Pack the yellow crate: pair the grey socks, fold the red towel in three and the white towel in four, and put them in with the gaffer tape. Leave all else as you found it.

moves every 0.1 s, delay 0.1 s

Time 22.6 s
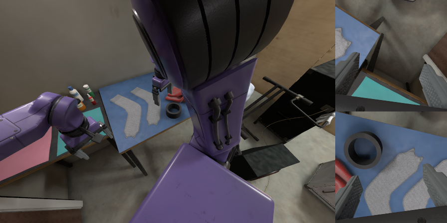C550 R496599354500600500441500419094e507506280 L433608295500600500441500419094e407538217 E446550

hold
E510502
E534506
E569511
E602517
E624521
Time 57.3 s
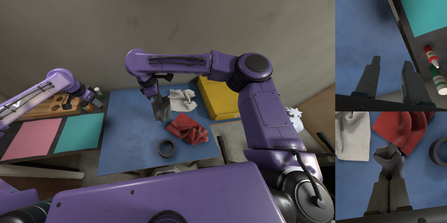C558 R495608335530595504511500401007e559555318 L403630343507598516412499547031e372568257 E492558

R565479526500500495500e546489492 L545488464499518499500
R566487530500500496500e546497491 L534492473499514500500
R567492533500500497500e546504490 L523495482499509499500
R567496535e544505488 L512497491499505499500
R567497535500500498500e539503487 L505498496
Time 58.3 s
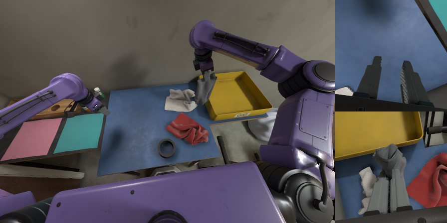C558 R554599363537593504511499401007e597554308 L420626329512598513426500567031e370568250 E492558

R567497535501500498500
R567498535502500497500e513517495
R567500535503500496500e510517496
R567504536506500495500e509520497
R566508536509500494500e509519496
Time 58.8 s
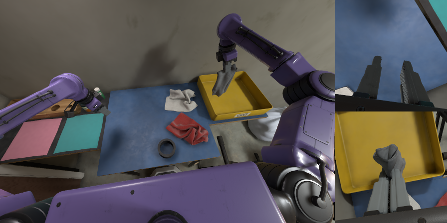C558 R584599379540591505511501401007e603560305 L420626329512598513426500567031e370567250 E492558

R566513536513500493500
R565516536516500492500
R565517536517499491500
R564518536518499491500
R564519536518499491500e506515496 Le500499500
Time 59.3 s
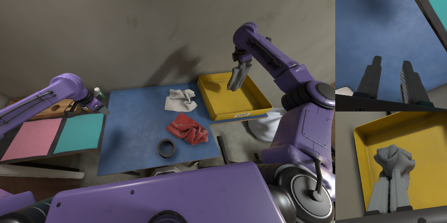C558 R613605395549584522511519402007e607567303 L420626329512598513426500567031e370568250 E492558

R563519535518499492500
R559522528514500493500
R553525517510500496500
R542531501503500501500
R533537486497501505500
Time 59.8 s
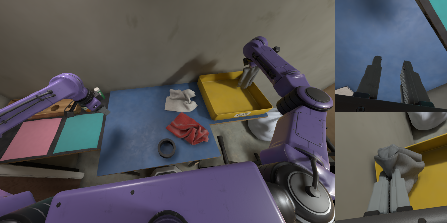C558 R639615407557573537513537408006e608572303 L420625329512598513426500567031e370567250 E492558

R525543471491502510500
R519548461488504514500e512514488
R515550454487505517500 Le500504501
R512551452488506518500
R510550452489507518500
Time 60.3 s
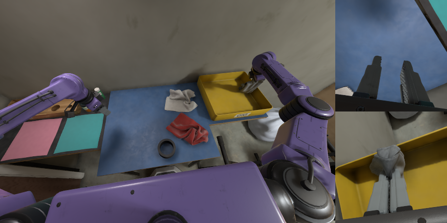C558 R649636392543587523503524403006e612578298 L420626329512598513426500567031e370567250 E492558

R509548453491508518500
R509544455492508518500
R508538460494508516500
R507530467496507514500
R505523474497505510500
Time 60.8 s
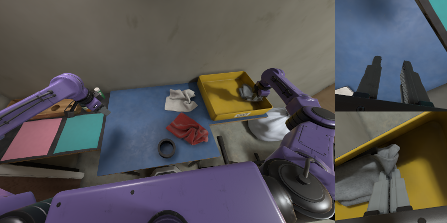C558 R653656373520598508487510401006e618582291 L420626329512598513426500567031e370568250 E492558

R503515482498504507500
R501510488499502505500
hold
hold
hold
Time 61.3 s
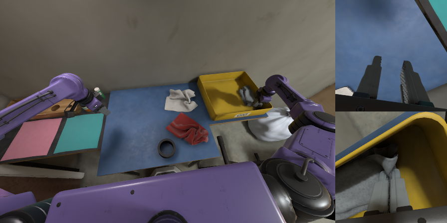C558 R655662366511599505482507402006e620584288 L420626329512598513426500567031e370568250 E492558

hold
R500498500500500500532
R500495500
R498485499
R495474497
R488460494
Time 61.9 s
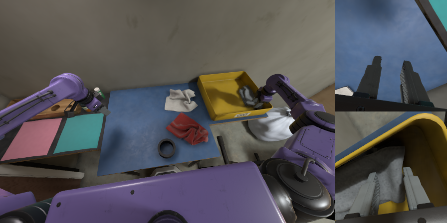C558 R654660366511599505482507402038e621583287 L420626329512598513426500567031e370568250 E492558

R479451491 L500500499
R467451486
R456457482
R446469477
R439479475
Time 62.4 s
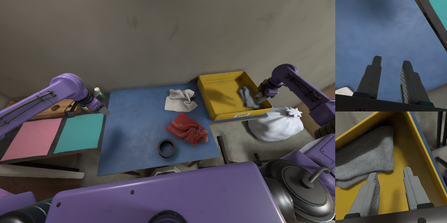C558 R644641361512599506482508402038e628575276 L420626329512598513426500567031e370568251 E492558

R435488472
R432492472
R431495471498500501500
R430498471498499501500
R430500471498498502500
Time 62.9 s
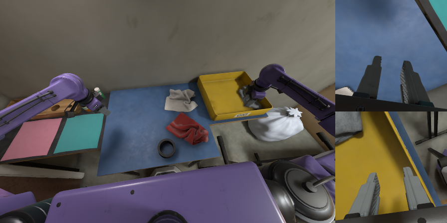C558 R615634350512599506482508402038e631572266 L420626329512598513426500567031e370568251 E492558

R430502471498497503503
R430504470498496503500
R430505470498495503500e495506516 Le499500500
R430505471498495503500e491507522
R430506471498495503504e488510527
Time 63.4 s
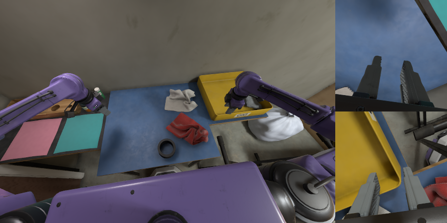C558 R584635337509599505487506401038e631573268 L420626329512598513425500567031e370568250 E492558

R430506471498495503500
R430506470498495503500
R431505471498495502500
R431505471498495502500
R431505471498495503500e463512547
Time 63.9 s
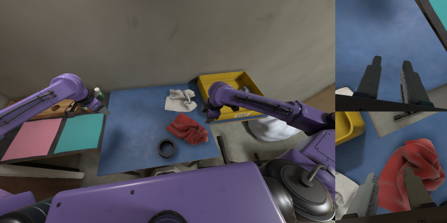C558 R553637324506600503494503400042e624577283 L420626329512598513426500567031e370568251 E492558

R431505471498495503500e458515546
R431505471498495503500
R432506471499496503500
R435510473499496503500e443511537
R441515475499497502500e445516529
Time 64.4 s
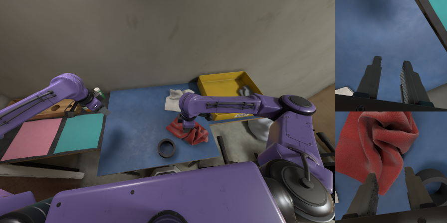C558 R522640311503600501501501400042e604582304 L420626329512598513425500567031e370568250 E492558

R451519479499497502500e452517520
R462520484e462517512
R474518489
R484514493
R493509497
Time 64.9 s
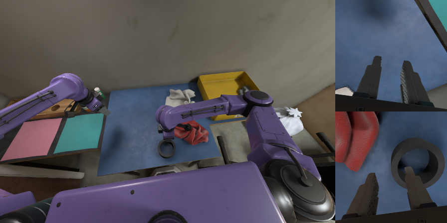C558 R501647302501600500505500400042e584589314 L420626329512598513426500567031e370568250 E492558

hold
hold
hold
hold
R499502500
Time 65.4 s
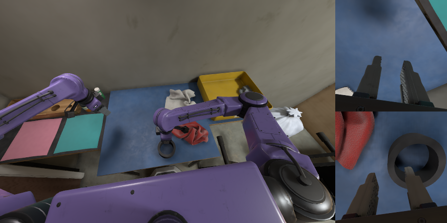C558 R499650301500600500505500400042e582590314 L420626329512598513426500567031e370568250 E492558

R499506500
R499511500
R499516500
R499522501e500516495
R499525500e500518494
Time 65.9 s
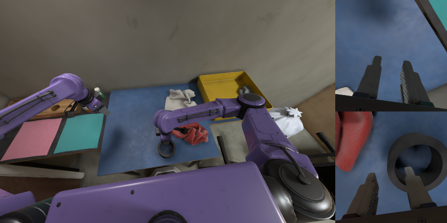C558 R499654301500600500505500400042e581592314 L420626329512598513426500567031e370568250 E492558

R500525500e500517494
R500522500e500513495
R500517500
R500512500
hold
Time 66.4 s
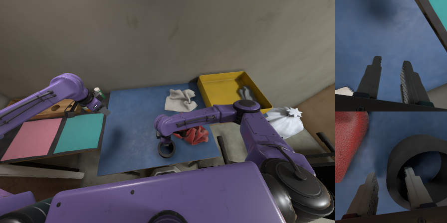C558 R499664301500600500505500400042e581599311 L420626329512598513426500567031e370568250 E492558

hold
R500500500
R500500500500500500460
R500500500500500500460
R500500500500500500463
hold
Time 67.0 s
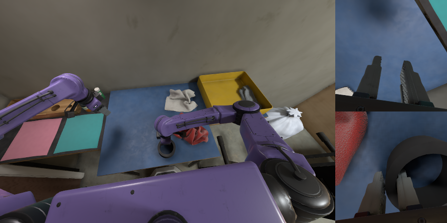C558 R499665301500600500505500400014e581599311 L420626329512598513426500567031e370568250 E492558

hold
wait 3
R500495500
R501490500
R505481502
R510474505e512485502
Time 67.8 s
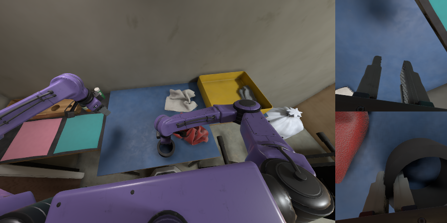C558 R499663301500600500505500400014e581599311 L420626329512598513426500567031e370568250 E492558

R520464510e522479500
R529460515e531476496
R539458521e541473490
R546461525e546474483
R552468528
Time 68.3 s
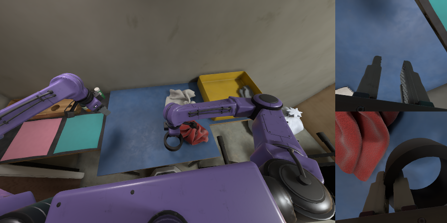C558 R510647308500600500505500400014e592589310 L420626329512598513426500567031e370568250 E492558

R555476529
R559485531e546486465
R561492533e543492461
R563497534
R563498534
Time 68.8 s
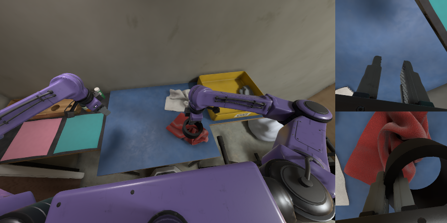C558 R536638321500600500505500400014e614581296 L420626329512598513426500567031e370568250 E492558

R563498533
R563498534
R563498534
R563498534
R563498533
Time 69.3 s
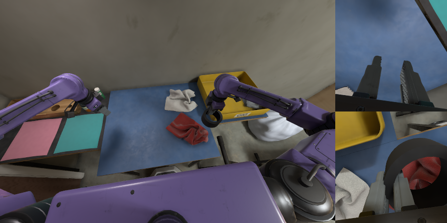C558 R564638337500600500505500400014e625577281 L420626329512598513426500567031e370568250 E492558

R562498533
R562498533e503500492
R562498533e501503497
R563498533
R562499533
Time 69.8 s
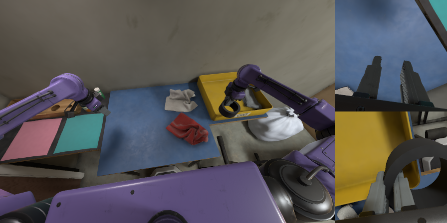C558 R592637352500600499505499400014e628576276 L420626329512598513426500567031e370568250 E492558

R561501533
R558506532
R553514529
R545523525
R533534518
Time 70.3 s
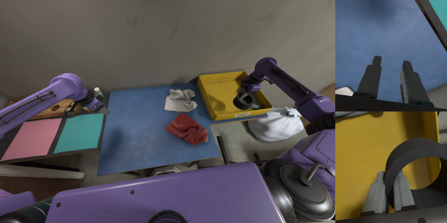C558 R618640366499600499505499400014e625577282 L420626329512598513426500567031e370568250 E492558

R522542512e488517514
R511544506
R504540502
R500532501
R499524500
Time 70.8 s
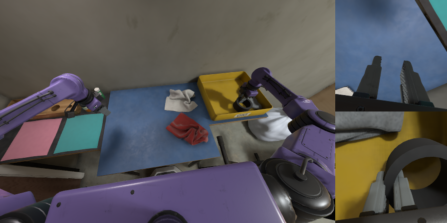C558 R627658370500600500505500400014e620584288 L420626329512598513426500567031e370568250 E492558

R499516500
R499510499
hold
hold
hold
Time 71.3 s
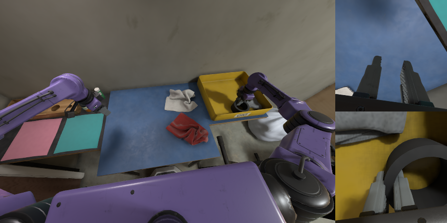C558 R626664370500600500505500400014e618586289 L420626329512598513426500567031e370568250 E492558

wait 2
R500498500500500500532
R500495500
R498486500 L501500500
R495476499 L505501500
R489461497 L514504499500501500500
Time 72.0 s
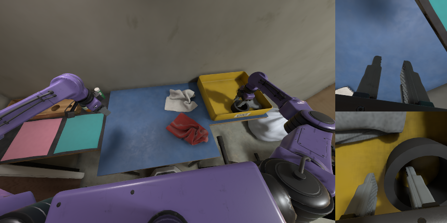C558 R626662370500600500505500400046e619585289 L420626329512598513426500567031e370568250 E492558

R483452495 L525507498501502500500
R472449493e510487489 L539512497501502499500e506503518
R462454491 L551515496501502499500e509504525
R452465489 L560518495501503498500e515505534
R444475488e502493497 L565518496502503498500e519502537
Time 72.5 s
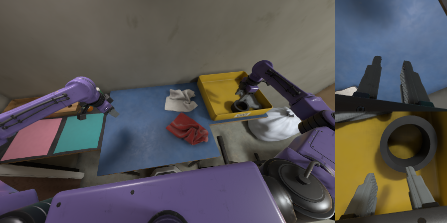C558 R617642368501600501505500400046e623579284 L433630329513598514427500568031e372568257 E492558

R437484486e499497502 L567519495502503498500e523504540
R433491485e497501506 L568520495502503498500e528505544
R431494484499498502500e494501510 L568519495502503498500e532507543
R431498484498495503497e491503514 L568519495502503498500e537508543
R431504484497488504500 L567519495502503498500e541510541
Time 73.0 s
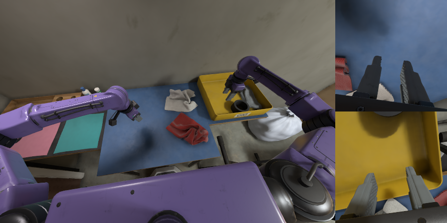C558 R589635362501600500505500400046e623577285 L463638326515598515430500572031e383570276 E492558

R432509485497482506500e491507512 L567520496502503498500e545512538
R433515485496475508500e483510520 L564522496502503498500e547514535
R434519485495471510497e480512521 L559523496e545516529
R434523485494467511500e476517524 L549525496502502499500
R436523485495467511500e474519523 L539525497
